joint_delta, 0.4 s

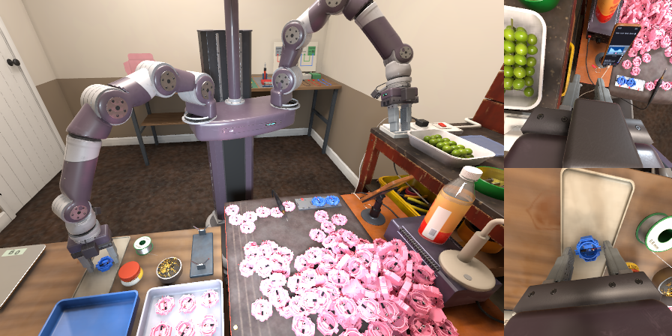R joints 57 70 20 60 0 30 -60, 317 -588 688, 0 0 -100, -5 100 0, 56. L joints 36 8 29 96 43 36 -85, 467 372 1018, 48 -14 -87, -27 -96 1, 30. Torso joints 685. Base. Camera 889 -354 1303, -76 35 -54, 42 91 0

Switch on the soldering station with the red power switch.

R501500501500503498496494 B500500500
